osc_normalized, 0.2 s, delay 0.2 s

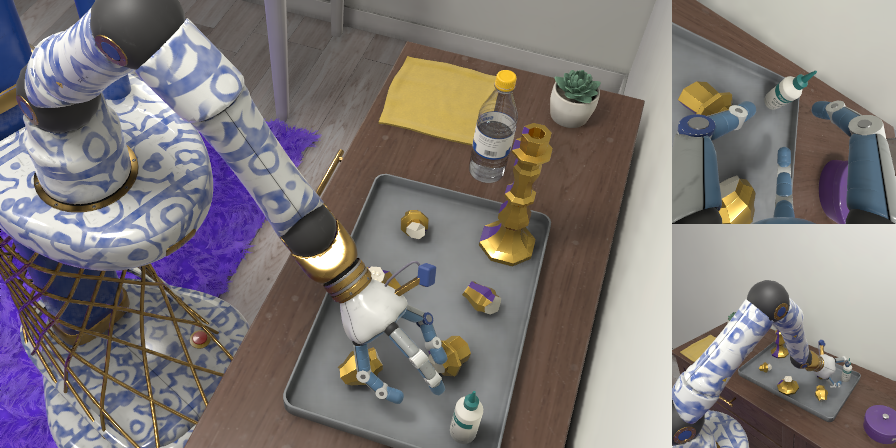R 680 84 892, 79 3 -62, 16 -97 16, 72, tips 0 -44 147, 38 22 147, -38 22 147. Base. Camera 939 -371 1835, -42 47 -77, 74 67 0

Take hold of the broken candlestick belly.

[-0.118, -0.020, 0.051, -0.199, 0.086, 0.335, -0.02, 0.000, 0.000, 0.000, 0.000, 0.000, 0.000, 0.000, 0.000, 0.000, 0.000, 0.000, 0.000]
